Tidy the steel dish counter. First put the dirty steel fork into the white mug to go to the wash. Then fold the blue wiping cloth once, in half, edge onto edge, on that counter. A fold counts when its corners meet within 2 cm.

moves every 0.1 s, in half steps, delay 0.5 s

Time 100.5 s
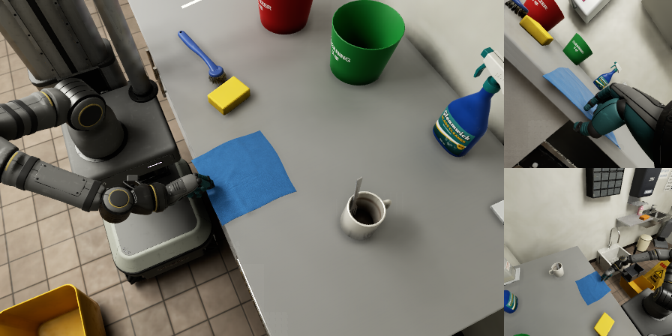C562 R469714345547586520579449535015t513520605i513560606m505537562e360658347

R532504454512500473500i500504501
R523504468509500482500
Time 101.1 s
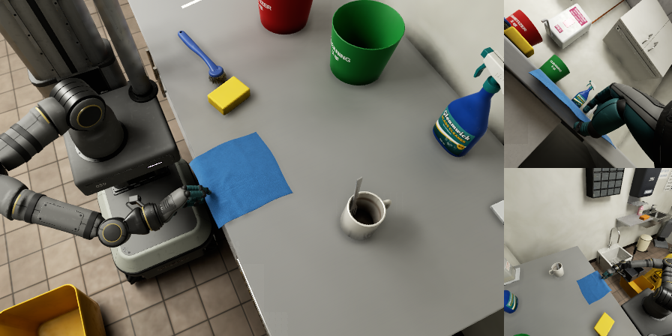C562 R471714341574559533554419524013t513520605i513555605m505537562e352687342

hold
R498496499499500504500t500506500i500494500
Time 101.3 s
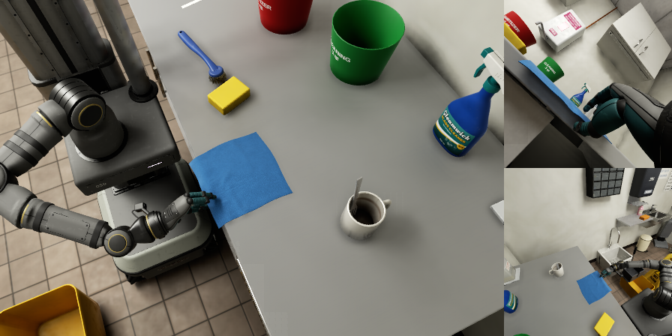C562 R473715337578553534548415522014t513520605i513558606m505537562e355692340

R498494499497500507500
R498492499496500511500i500494500
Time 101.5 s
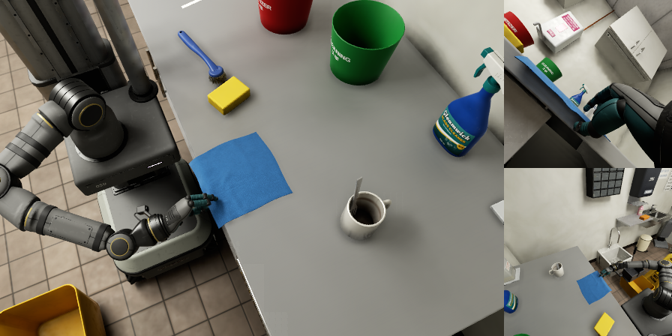C562 R474715337578551535547414521014t513520605i513558606m505537562e356693339

R498492499494500511500t499505500i500494500
R498492499494500511500t499505500i500494500
R498492499496500511500t500505500i501493500
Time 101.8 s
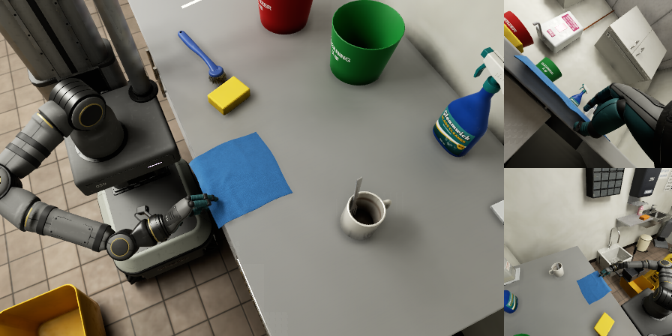C562 R474715337578551535547414521015t513520605i513558606m505537562e356694339

R498494499496500509500t500505500i501493500
R498494499497500507500t500505500i501493499
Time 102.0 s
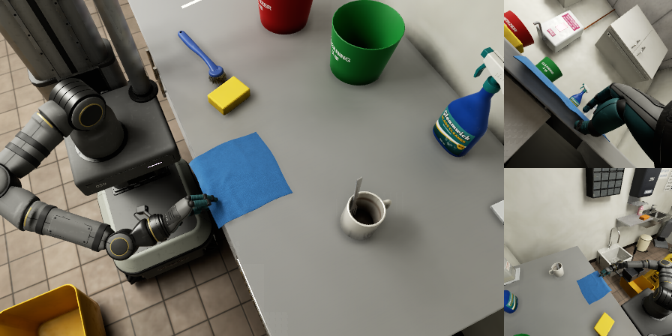C562 R474714337578553535548415521009t513524605i513555606m505537562e355692339

Rt500505500i501493498
Rt500506500i501494498
